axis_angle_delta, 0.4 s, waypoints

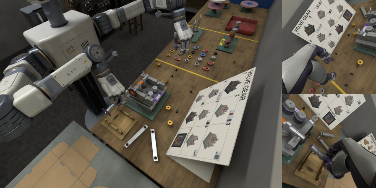R 445 -82 146, -3 -22 -98, 100 1 -3, 11, tips 15 34 124, 23 59 125, 6 60 125, -9 41 57, -21 40 52. L 533 326 206, -1 0 -100, -88 47 0, 33, tips 15 -23 125, 24 -71 126, 6 -70 125, -10 -40 66, -22 -39 60. Camera 765 -271 657, -40 44 -80, 80 60 -6

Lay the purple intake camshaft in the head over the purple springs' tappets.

right position: 4.0 8.0 4.0; rotation: 0.63 -0.78 0.01 2.3; gripper: 0.0; thumb: 0.3 2.9 -1.2; index: -0.2 -1.4 -0.6; middle: -0.1 -1.3 -0.7; ring: 0.0 0.0 0.0; little: 0.0 0.1 -0.1
left position: 0.0 -0.1 0.0; rotation: -0.68 -0.71 -0.19 0.1; gripper: 3.4; thumb: 0.0 0.0 0.0; index: 0.0 0.0 0.0; middle: 0.0 0.0 0.0; ring: 0.0 0.0 0.0; little: 0.1 0.0 -0.1
